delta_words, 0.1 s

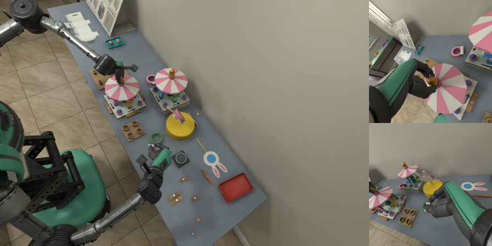R -28 763 318, -44 60 66, 84 1 55, 0, tips 16 39 124, 17 55 125, 6 45 62, -10 42 56, -22 42 51. L -210 761 654, -1 100 0, 4 0 -100, 19, tips 16 -31 124, 24 -66 125, 6 -64 125, -10 -43 56, -22 -41 51. Base. Camera 950, 11 86 49, 99 -13 0

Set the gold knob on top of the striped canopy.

R right 0t502511497i502489496r500500500l500500500 L away 1 cw 4 close 15t502480493i498511496m500510496r500501500l501501501
